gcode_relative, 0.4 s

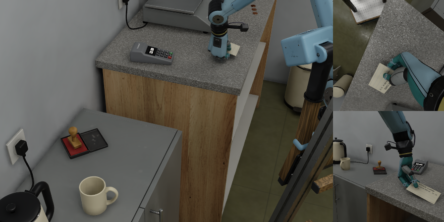R 756 44 180, 47 -67 -57, -33 47 -82, 0, tips 16 38 124, 21 55 124, 4 52 124, -12 49 121, -28 51 109. Camera -557 971 1103, 71 -35 -61, -44 -90 1

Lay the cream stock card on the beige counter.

G91 G1 X0.0 Y0.0 Z0.0 A0.0 B0.0 C0.0 S13.2
M100 (thumb) -1.0 -6.0 1.2
M100 (index) -0.1 5.0 1.3
M100 (middle) -0.1 9.4 1.1
M100 (ring) 0.0 8.4 0.0
M100 (little) 0.0 9.4 -0.1
